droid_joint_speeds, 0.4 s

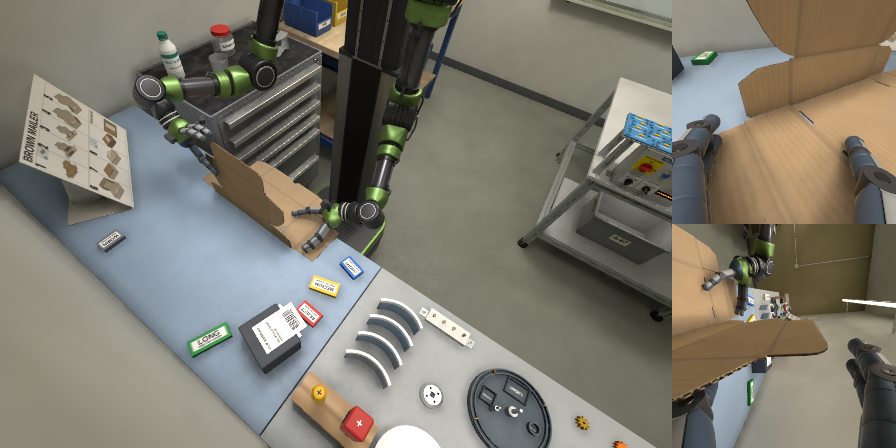R joints 14 16 87 44 -108 -91, 554 -124 1085, 1 99 -13, 0 13 99, 126, tips 0 -76 145, 12 74 146, -12 74 146. L joints 20 -9 77 70 -88 -10, 482 145 868, 77 -51 -38, -57 -82 -7, 126, tips 0 75 145, 12 -74 146, -12 -74 147. Torso joints 751. Base. Camera 895 521 1711, -49 -29 -82, -59 80 7

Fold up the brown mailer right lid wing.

[-0.14, -0.47, 0.60, -0.47, 0.04, 0.14, 0.00, 0.000, 0.000, 0.000, 0.000, 0.000, 0.000, 0.000, 0.000, 0.000, 0.00, 0.01, -0.01, 0.00, 0.00, 0.00, 0.00, 0.000, 0.000, 0.000, 0.000, 0.000, 0.000, 0.000, 0.000, 0.000, 0.000, 0.000, 0.000, 0.000]
